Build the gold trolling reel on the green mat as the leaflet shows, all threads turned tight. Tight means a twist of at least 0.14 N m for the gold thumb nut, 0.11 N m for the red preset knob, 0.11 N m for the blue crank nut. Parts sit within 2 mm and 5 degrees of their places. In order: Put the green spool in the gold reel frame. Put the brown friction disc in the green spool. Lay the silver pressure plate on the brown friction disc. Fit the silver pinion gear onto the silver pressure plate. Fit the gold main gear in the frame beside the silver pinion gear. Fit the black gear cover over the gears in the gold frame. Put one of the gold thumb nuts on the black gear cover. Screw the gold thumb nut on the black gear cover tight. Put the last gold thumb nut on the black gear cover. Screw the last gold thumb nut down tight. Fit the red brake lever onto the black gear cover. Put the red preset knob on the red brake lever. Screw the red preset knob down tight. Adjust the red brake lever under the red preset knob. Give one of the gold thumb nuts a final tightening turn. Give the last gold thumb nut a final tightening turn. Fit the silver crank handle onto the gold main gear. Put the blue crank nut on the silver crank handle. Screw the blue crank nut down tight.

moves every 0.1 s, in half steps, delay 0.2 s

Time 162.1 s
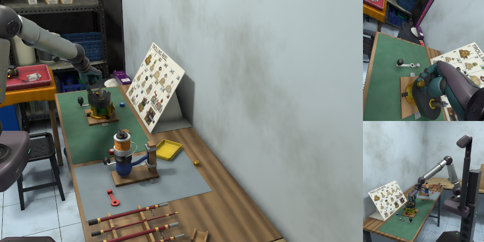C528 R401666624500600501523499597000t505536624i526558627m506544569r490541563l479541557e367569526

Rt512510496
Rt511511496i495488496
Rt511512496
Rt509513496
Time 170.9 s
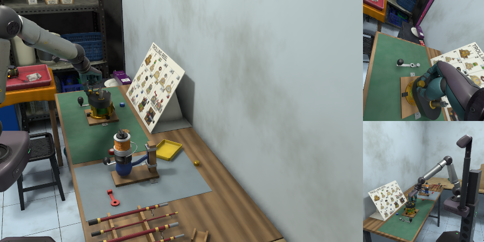C528 R401666624500600501523499597012t516528624i515565627m506544569r490541563l479541557e367569526

Rt490508500i510493500
Rt498509500i503492499
Rt506511499i497489497
Rt510512498i494487496
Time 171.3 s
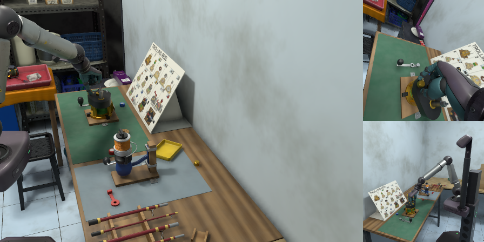C528 R401666624500600501523499597004t501533624i529560627m506544569r490541563l479541557e367569526

Rt511507499i494490497
hold
Rt510507498
Rt511508498i495490496
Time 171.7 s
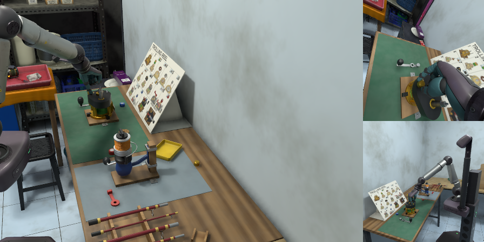C528 R401666624500600501523499597000t505537624i526558627m506544569r490541563l479541557e367569526

Rt511509497i494490496
Rt511510496i494489495
Rt511511496i495488495
Rt510513496
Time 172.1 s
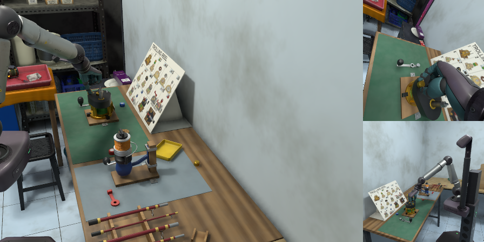C528 R400666624500600501523499597004t508534624i521560627m506544569r490541563l479541557e367569526

Rt509513496i499487496
Rt504499500i499500500
Rt502496500i499503500
Rt501495500i500504500
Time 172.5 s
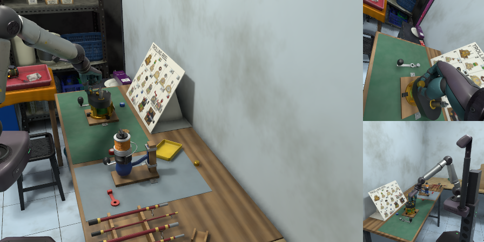C528 R401666624500600501523499597006t515532624i515562627m506544569r490541563l479541557e367569526

Rt497497500i503502500
Rt491500500i508500500
Rt486504500i512496500
Rt487507500i512494500
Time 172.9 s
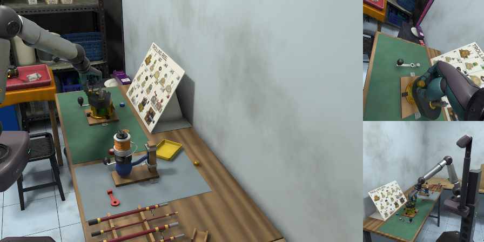C528 R401666624500600501523499597012t515528625i517565627m506544569r490541563l479541557e367569526

Rt494508499i506493499
Rt503510499i498490498
Rt509512498i494487496
Rt511508499i494490497
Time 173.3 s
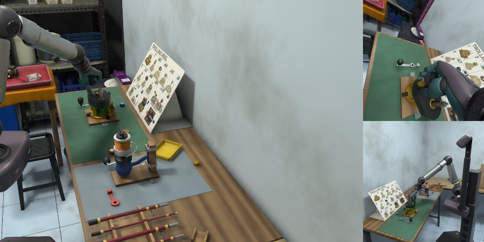C528 R401666624500600501523499597002t502535624i529559626m506544569r490541563l479541557e367569526

hold
Rt510507499i495491497
Rt510508498i495490496
Rt511509497i494490496
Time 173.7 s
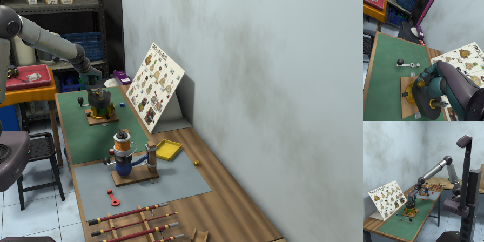C528 R401666624500600501523499597000t505536624i526558626m506544569r490541563l479541557e367569526

Rt512510497
Rt512511496i495488495
Rt511512496i496487496
hold
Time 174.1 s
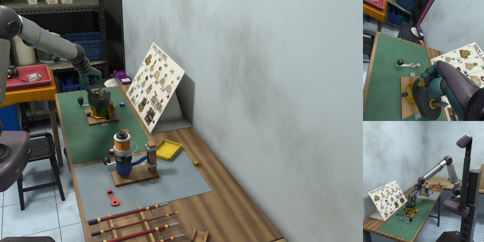C528 R400666624500600501523499597004t509533625i520561627m506544569r490541563l479541557e367569526

Rt504500500i498500500
Rt502498500i500502500
Rt502495499i500504499
Rt499496499i501503499
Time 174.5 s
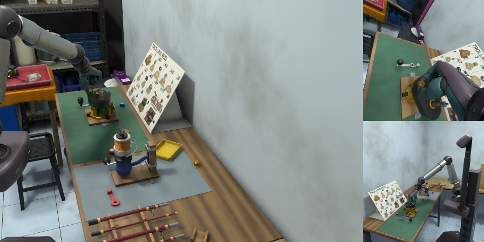C528 R401666624500600501523499597007t515531625i515563627m506544569r490541563l479541557e367569526

Rt493498500i505501500
Rt488502500i511498500
Rt486506500i513494500
Rt491508500i509493500
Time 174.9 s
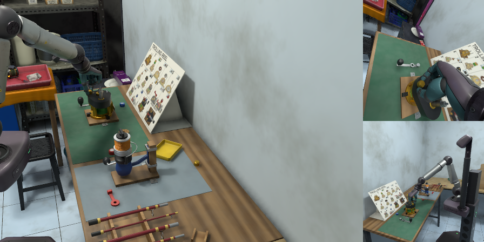C528 R401666624500600501523499597013t512527624i518566626m506544569r490541563l479541557e367569526

Rt499509500i501491499
Rt507512499i495488497
Rt510512498i493487496
Rt511507499i495490497
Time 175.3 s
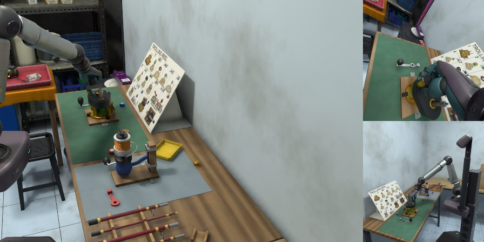C528 R401666624500600501523499597000t502536624i528558626m506544569r490541563l479541557e367569526

Ri495491497
Rt510508498
Rt511508497i495490496
Ri495490496
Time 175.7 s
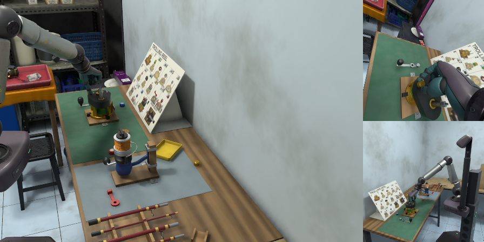C528 R401666624500600501523499597000t505536625i525558627m506544569r490541563l479541557e367569526

Rt512510496i495489495
Ri495488495
Rt510513496
hold
